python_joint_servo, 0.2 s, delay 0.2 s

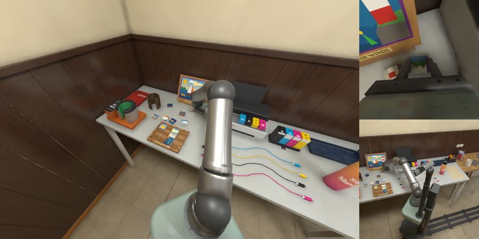R joints 33 51 17 83 -59 35 81, 658 -322 23, 25 -44 -86, -86 -51 0, 47. Torso joints 525. Base. Head -21 45. Camera 9 121 679, 66 -25 -71, -36 -93 0
arm.servo_j([0.569, 0.889, 0.293, 1.448, -1.029, 0.618, 1.417])
arm.gripper.move(0.047)
torso.move(0.525)
base.move(0.000, 0.000, 0.000)
head.move(-0.367, 0.788)

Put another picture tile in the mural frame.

arm.servo_j([0.710, 0.758, 0.468, 1.641, -1.078, 0.477, 1.107])
arm.gripper.move(0.038)
